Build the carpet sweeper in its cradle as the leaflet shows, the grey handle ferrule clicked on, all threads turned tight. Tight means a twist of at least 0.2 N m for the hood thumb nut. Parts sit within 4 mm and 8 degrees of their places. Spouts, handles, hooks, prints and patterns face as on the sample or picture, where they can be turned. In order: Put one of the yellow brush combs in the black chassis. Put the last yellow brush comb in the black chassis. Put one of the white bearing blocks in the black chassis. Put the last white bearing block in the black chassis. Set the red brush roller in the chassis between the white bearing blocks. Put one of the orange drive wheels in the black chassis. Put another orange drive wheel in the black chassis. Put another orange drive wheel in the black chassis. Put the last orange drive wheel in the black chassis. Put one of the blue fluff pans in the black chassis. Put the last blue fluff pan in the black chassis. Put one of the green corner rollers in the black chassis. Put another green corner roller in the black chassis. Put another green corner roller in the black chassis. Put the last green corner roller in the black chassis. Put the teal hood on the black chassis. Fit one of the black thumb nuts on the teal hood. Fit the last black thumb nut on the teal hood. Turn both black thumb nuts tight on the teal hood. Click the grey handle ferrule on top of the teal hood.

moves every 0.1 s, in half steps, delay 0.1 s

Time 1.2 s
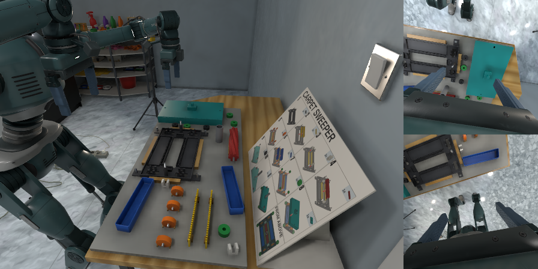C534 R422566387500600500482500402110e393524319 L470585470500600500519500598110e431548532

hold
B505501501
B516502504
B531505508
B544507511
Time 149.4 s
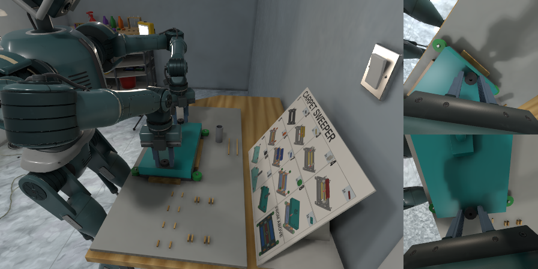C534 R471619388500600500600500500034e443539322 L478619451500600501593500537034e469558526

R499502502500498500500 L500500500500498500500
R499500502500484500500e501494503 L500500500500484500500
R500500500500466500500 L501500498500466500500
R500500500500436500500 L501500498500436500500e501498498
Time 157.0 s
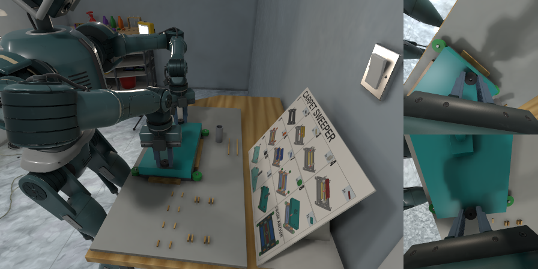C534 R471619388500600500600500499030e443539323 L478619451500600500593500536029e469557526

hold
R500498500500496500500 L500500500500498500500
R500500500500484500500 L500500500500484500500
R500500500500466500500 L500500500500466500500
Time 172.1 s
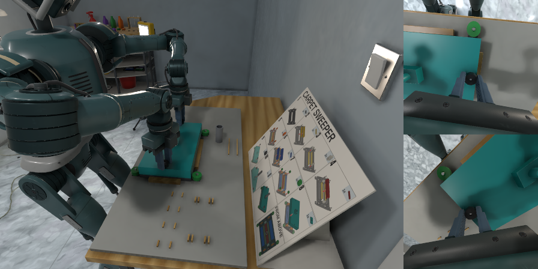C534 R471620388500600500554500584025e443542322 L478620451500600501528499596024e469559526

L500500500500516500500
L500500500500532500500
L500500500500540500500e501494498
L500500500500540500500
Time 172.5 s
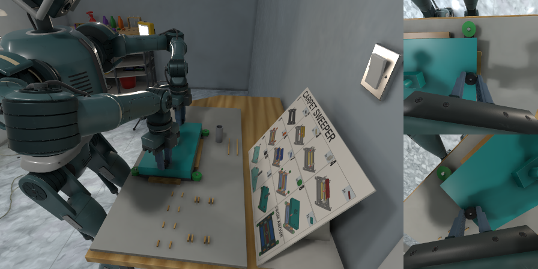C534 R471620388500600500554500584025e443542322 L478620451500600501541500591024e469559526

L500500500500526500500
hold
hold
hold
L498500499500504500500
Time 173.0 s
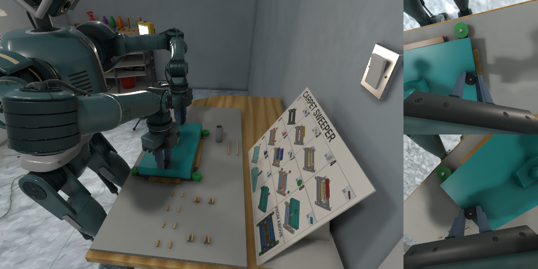C534 R471620388500600500555500584025e443541322 L478620451500600501553500585024e469558526

R501500498500502500513 L498500499500504500514
hold
hold
hold
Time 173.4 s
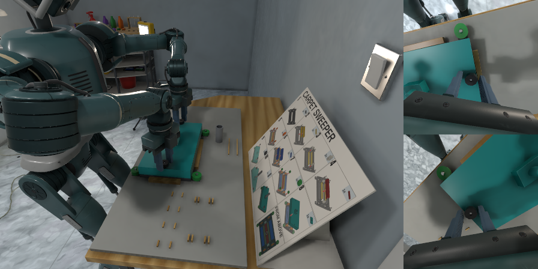C534 R471620388500600500555500583038e443541322 L478620451500600501554500584038e469558525

R500488500 L502490501
R500468500 L504470500
R509450484 L520458493500494500500
R520438461 L545460486500484500503
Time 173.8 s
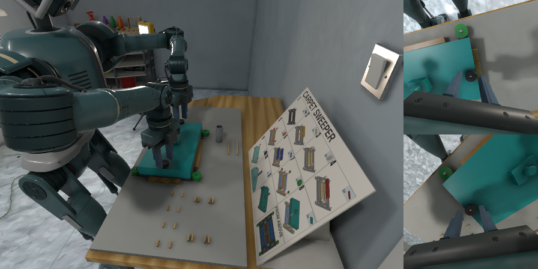C534 R471615387500600500555500583038e443540321 L479615451500600500554500584038e469557526

R533450440 L570472477500476500500
R539476425 L588488469500470500500
R537494431 L597498468500468500500
R527500450e480500485 L600502467500466500500e526494441
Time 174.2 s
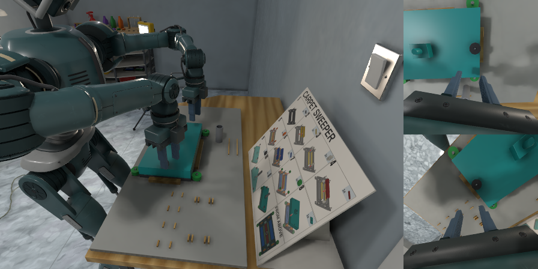C534 R478606374500600500555500583038e435538315 L495610445499600501537500593041e472554519

R514500471 L590502470501468498500
R507500488499500497500 L575502474501474498500
L552506482499482497500
L527518492
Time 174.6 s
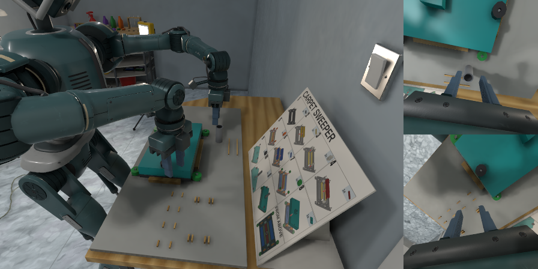C534 R481606368501600500555499583038e432538312 L513610439499600501516499599041e477554506

L512520498501496498500
hold
L500502500500500500500
hold
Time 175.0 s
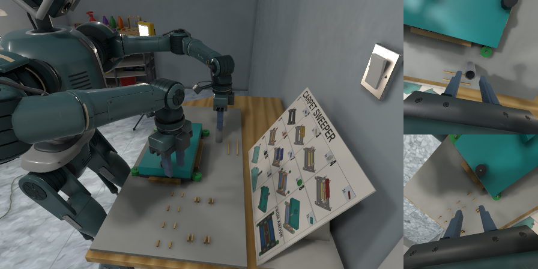C534 R481606368501600500555500583038e432538312 L515613438500600501513499599041e478555503

L500500500
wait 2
L500514500
L499528497498500499500
L498536499
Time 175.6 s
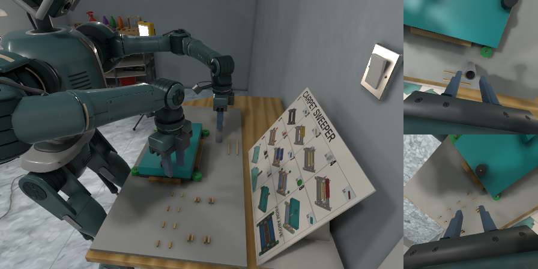C534 R481606368501600500555500583038e432538312 L515614438500600501513500599041e478556503

L500536500
L500534500
L500526500
L500516500
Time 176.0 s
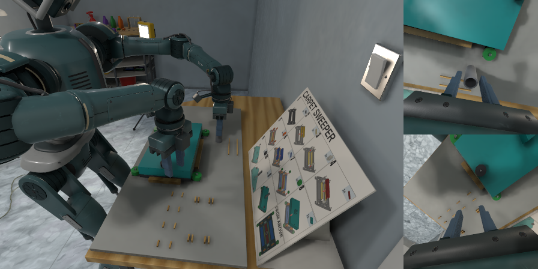C534 R481606368501600500555500583038e432538312 L515622438500600500513500599041e477560503

hold
hold
L500498500500500500460
hold
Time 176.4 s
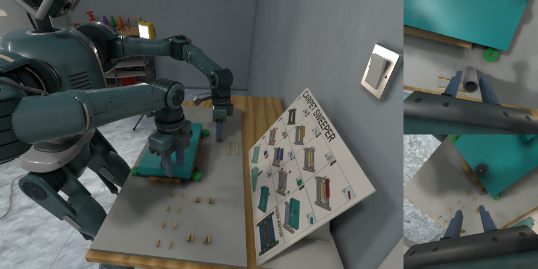C534 R481606368501600500555500583038e432538312 L515624438500600500513500599041e477561503

hold
hold
hold
hold
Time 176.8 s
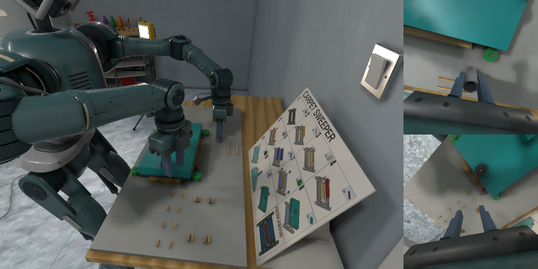C534 R481606368501600500555500583038e432538312 L515624438500600500513500599027e477560503

L500496500
L500478500
L498452499
L493424497
L483406493
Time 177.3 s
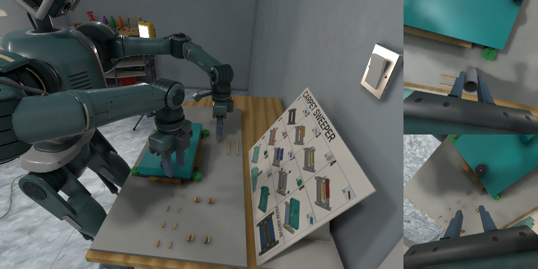C534 R481606368501600500555500583038e432538312 L515619438500600500513500599027e477558503

L458414481
L433432468
L415460459
L404484455
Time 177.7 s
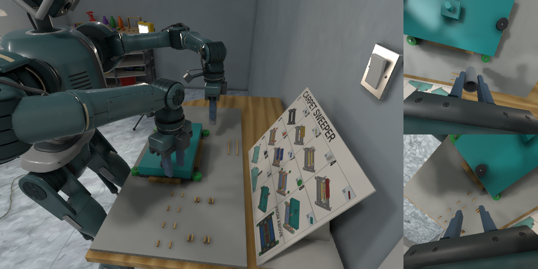C534 R481606368501600500555500583038e432538312 L506601434501600500513500599027e477549504

L401496456
L403500456
L413502460e505492467
L431502468e503488471
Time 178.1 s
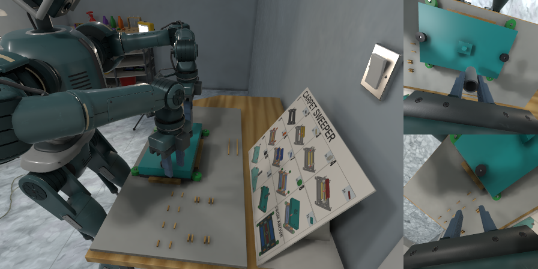C534 R481606368501600500555500583038e432538312 L484599425501600500513500599027e478548500

L458512481e503502477
L480520490e503512488
L494514498e501506498
hold
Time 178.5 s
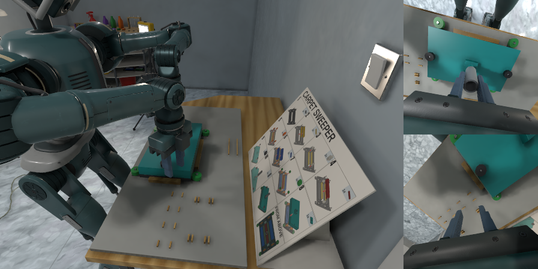C534 R481606368501600500555500583038e432538312 L474601420500600500513500599027e478548495

hold
L500500500
L500502500502500501500
hold
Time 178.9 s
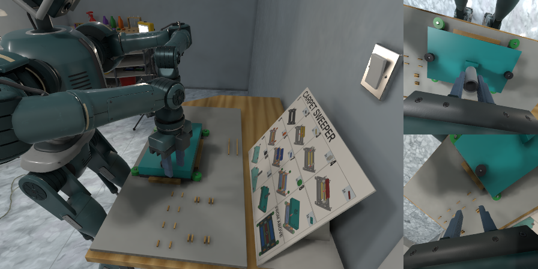C534 R481606368501600500555500583038e432538312 L474602420500600500513500599027e478548495

L500500500
hold
L500500500
L500508500
L500518500
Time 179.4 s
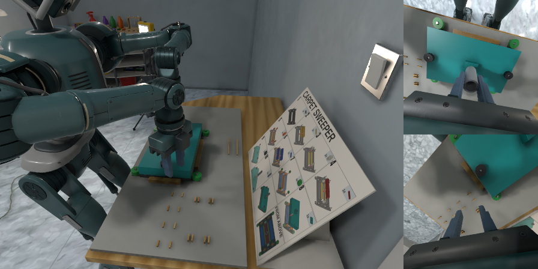C534 R481606368501600500555500583038e432538312 L474602420500600501513499599027e478548495

L500520500
L500516500
L500516500
L500516500
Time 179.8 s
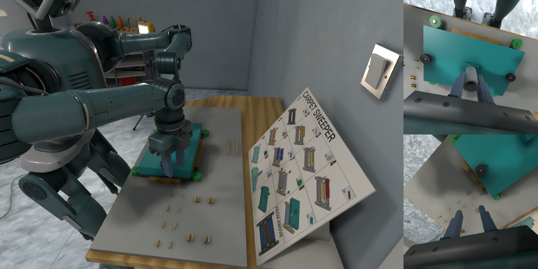C534 R481606368501600500555500583038e432538312 L474606420500600501513499599027e479550495

L498516499
L498514499501500498500
L500520500
L500526500
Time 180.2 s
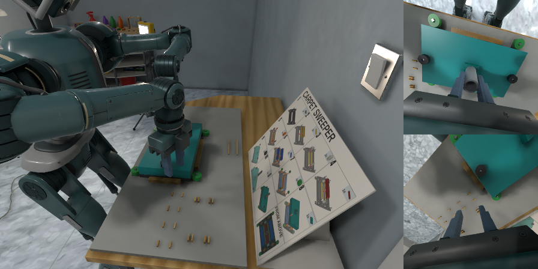C534 R481606368501600500555499583038e432538312 L474608420501600501513499599027e479550494

L500532500
L500538500
hold
L497536501
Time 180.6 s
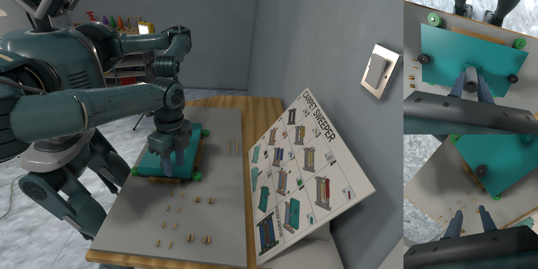C534 R480606368501600500555499583038e432538312 L474608420502600501512499599027e479551494

hold
hold
R503500499 L497524501
L497514501
L498506499
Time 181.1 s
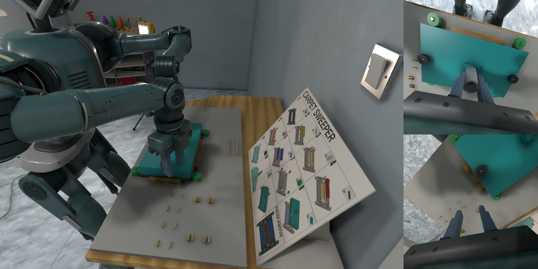C534 R480606368501600500555500583038e432538312 L474608420502600501513499599027e479551495

L498498499
L498496499
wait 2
L498496499501500503514
hold
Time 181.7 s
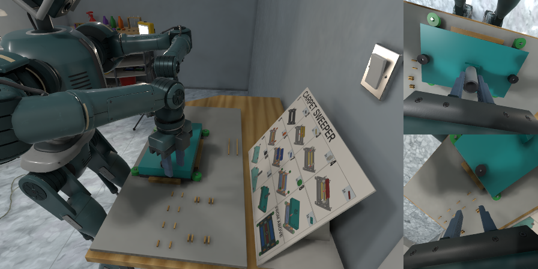C534 R481606368501600500555500583038e432538312 L474608420502600501513499599027e479551495

hold
hold
L499490502
L499470502
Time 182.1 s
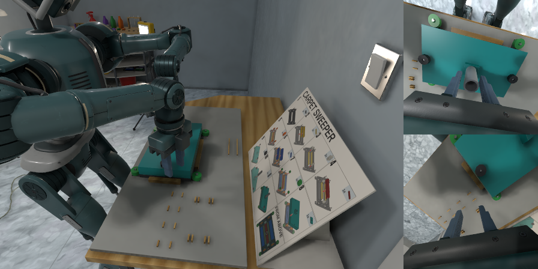C534 R481606368501600500555500583038e432538312 L474608420501600501513499599041e479551494

L501452507
L503444519
L506452543
L509472573
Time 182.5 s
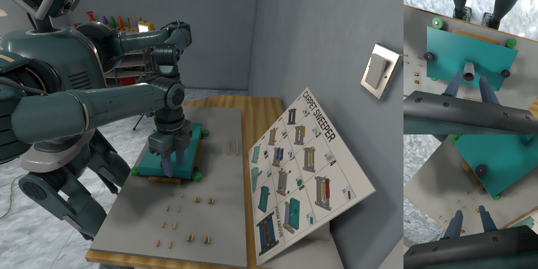C534 R481606368501600500555499583038e432538312 L474598422501600501513499599041e478546497

L512488593
L512490602
L510490603500500500500
L511490601e451500594
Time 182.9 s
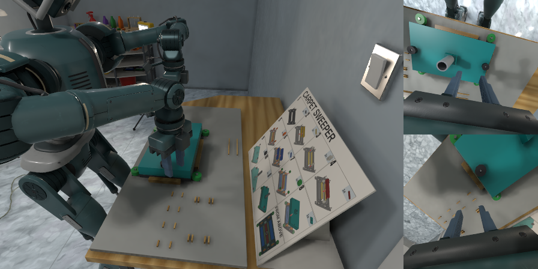C534 R481606368501600500555499583038e432538312 L477594441501600501513499599041e473545515

L512492598e447502588
L511492591e448508576
L507494572e454504559
L506496550
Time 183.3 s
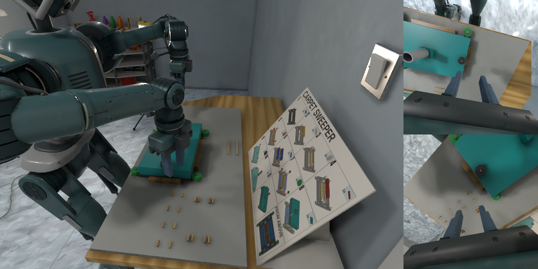C534 R481606368501600500555499583038e432538312 L479592462501600500513500599041e462547535

L504496528
L502498512
L501500503500500500500
hold
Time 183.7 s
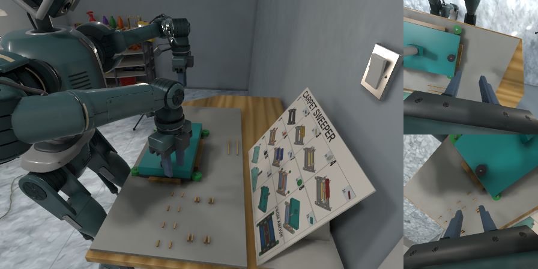C534 R481606368501600500555500583038e432538312 L480591470501600500513499599041e457547540

hold
hold
hold
hold
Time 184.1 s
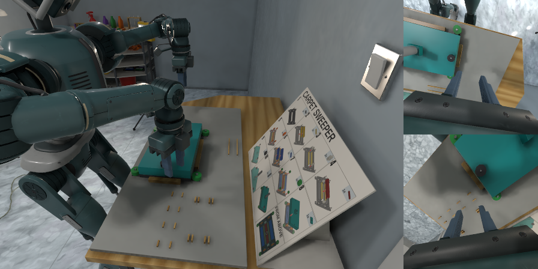C534 R481606368501600500555500583038e432538312 L480591470501600500513500599041e457547541

hold
hold
hold
hold
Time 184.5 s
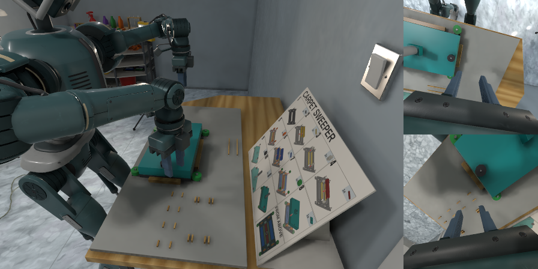C534 R481606368501600500555500583038e432538312 L480591470501600500513500599041e457547541

done
